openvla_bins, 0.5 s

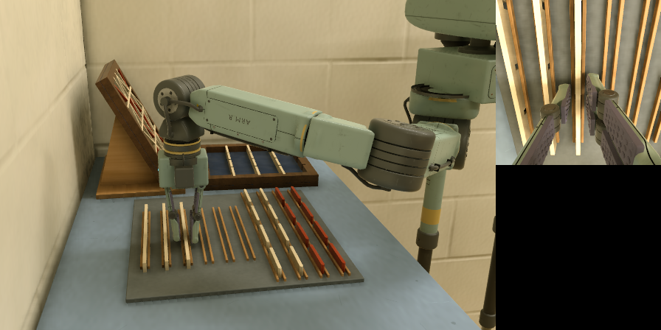R -114 119 974, -1 95 32, 99 -5 15, 18. Base. Camera 1281, 0 -95 -32

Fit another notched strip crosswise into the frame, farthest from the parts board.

128 128 128 128 128 128 0 128 128 128
